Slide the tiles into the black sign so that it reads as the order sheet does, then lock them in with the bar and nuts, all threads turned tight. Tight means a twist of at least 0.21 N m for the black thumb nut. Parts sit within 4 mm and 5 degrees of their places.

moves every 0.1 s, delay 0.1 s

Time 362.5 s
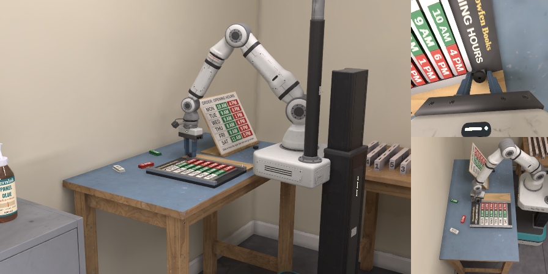C514 R483664813500600499423501563035e533529796

R500499500500440500500
R500499500500441500500
R500500500500441500500
R500500500501441500500
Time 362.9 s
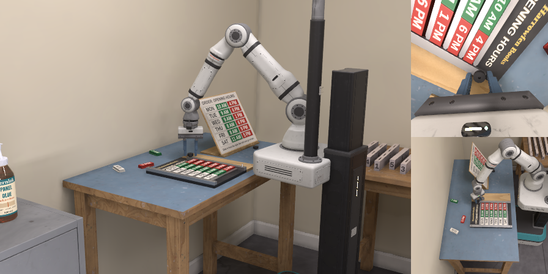C514 R483664813500600499403499476035e533529796

R501500500501440500500
R500500500500440500500
R500500500500441500500
R500500500500441501500
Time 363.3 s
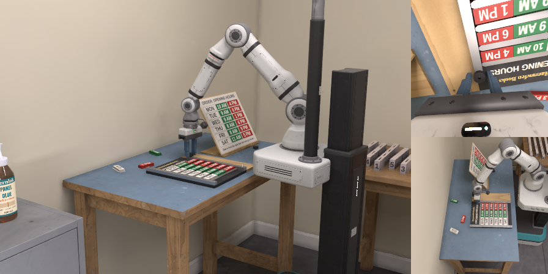C514 R483664813500600499453499412035e533529796

R500500500500440501500
R501499500501440500500
R500499500501441500500
R500500499501441500500
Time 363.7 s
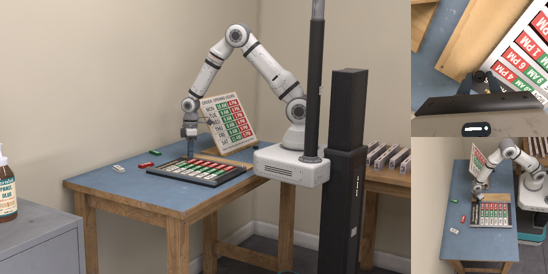C514 R483664813500600499523499403035e533529796

R500500500500453500500
R500500500500475500500
hold
hold
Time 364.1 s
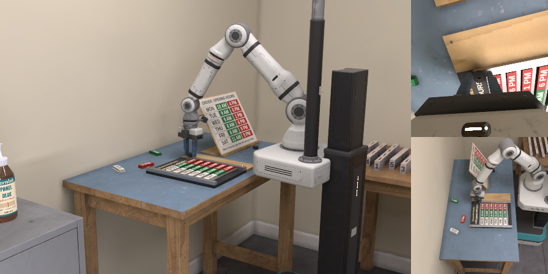C514 R483664813500600499576499435035e533529796

R500500500500500500465
hold
hold
hold
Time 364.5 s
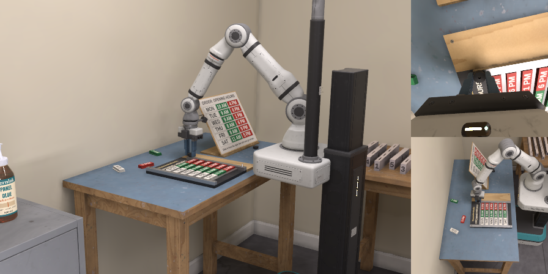C514 R483664813500600499576499435027e533529796

R500499500500504500500
R500499500500523500500
R500499500500544500500
R500500500500556500500
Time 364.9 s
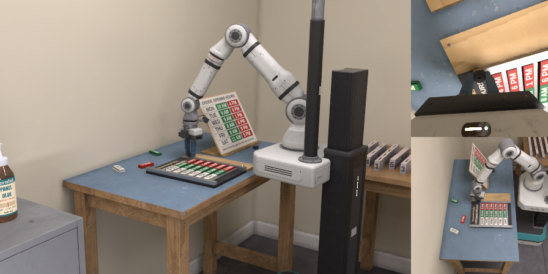C514 R483664813500600500554499416026e533529796

R501500500500558500500
R501499500499559500500
R501499500499559500500
R501499500499559500500
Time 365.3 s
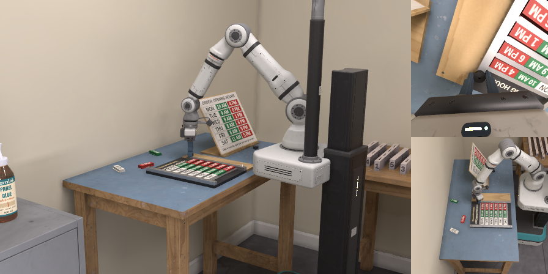C514 R483664813500600500485500401026e533529796

R501500500499559499500
R501499500499559499500
R501499500499557500500
R500499500499550500500
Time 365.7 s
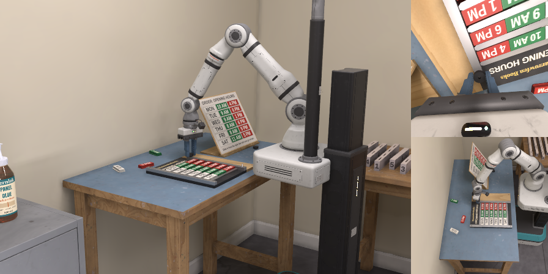C514 R483664813500600500418500443026e533529796

R500499500499541500500
R500499500500535500500
R500499500500531500500
R500500499500529500500
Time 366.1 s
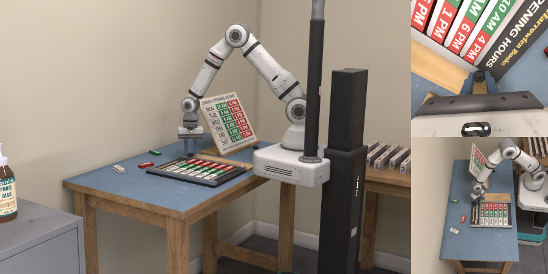C514 R483664813500600499400500496025e533529796

R500500499500529500500
R500500499500530500500
R500500499500530500500
R500500499500530500500
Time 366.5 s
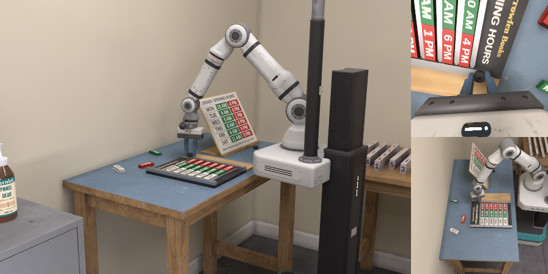C514 R483664813500600500406500535025e533529796

R500500500500531500500
R500500500499531500500
R500500500499531500500
R500500500500531500500
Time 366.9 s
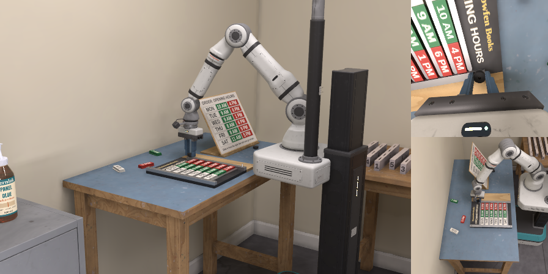C514 R483664813500600499428500569026e533529796

R500500500500529500500
R500500500500519500500
hold
hold
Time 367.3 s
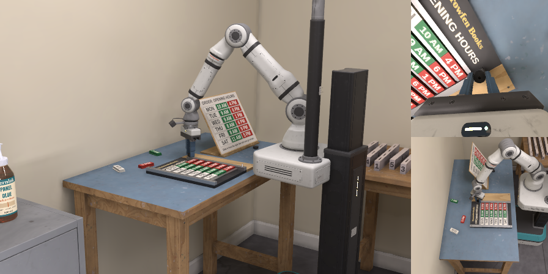C514 R483664813500600499454501589027e533529796

hold
R500499500500508500500
R500499500500515500500
R500499500500519500500
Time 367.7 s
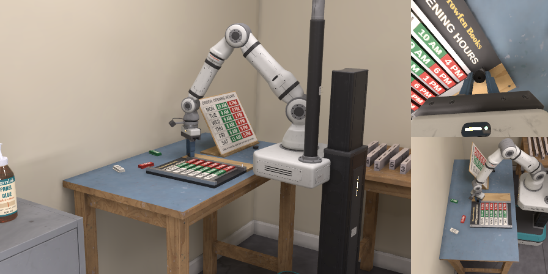C514 R483664813500600499462501593027e533529796

R500500500500518500500
R500500500500512500500
hold
hold
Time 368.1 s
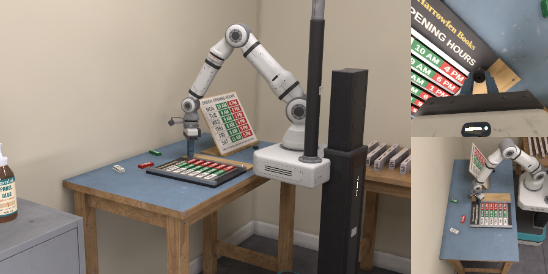C514 R483664813500600499479500598025e533529796

R500500500500499500512
hold
hold
hold
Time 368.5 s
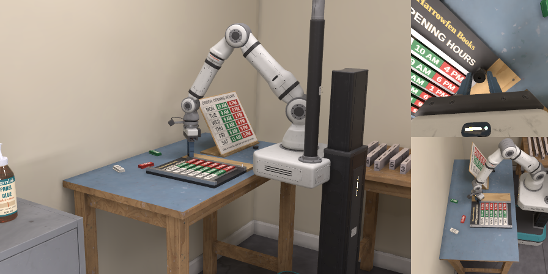C514 R483664813500600499479500598037e533529796

R501498500
R501489500
R500479500
R500474500
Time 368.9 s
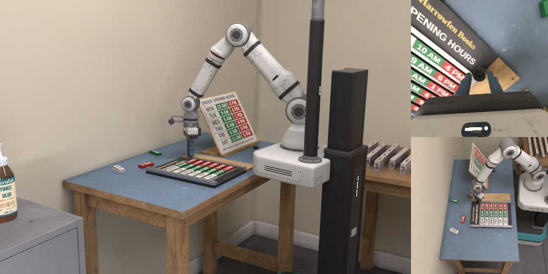C514 R483660813500600499478500598037e535527795

R500477500
R500486500
hold
hold
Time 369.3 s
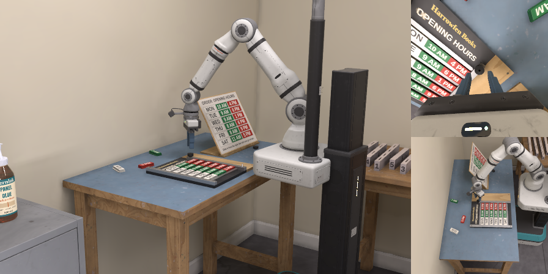C514 R483654813500600499478500598037e539524794

hold
B496500500
B486500500
B473500500
B462500499
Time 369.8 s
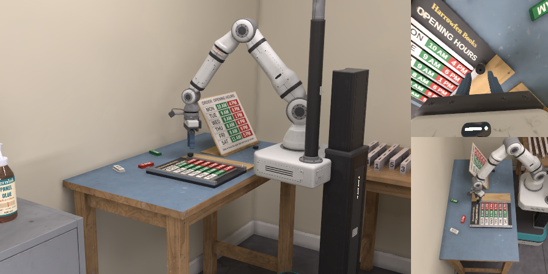C514 R485654811500600499478501598037e543524791

B456500499
B456500499
B462500499
B474500499
